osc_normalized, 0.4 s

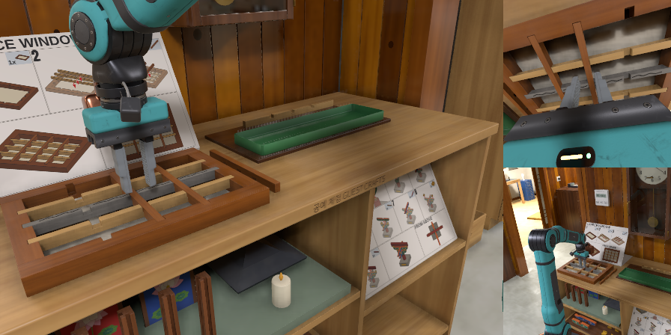R 470 360 58, 0 -1 -100, -36 93 -1, 28. Camera -112 325 307, 89 -23 -39, -26 -96 -4

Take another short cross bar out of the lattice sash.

[-0.001, 0.004, -0.024, 0.000, 0.000, 0.000, 0.50]
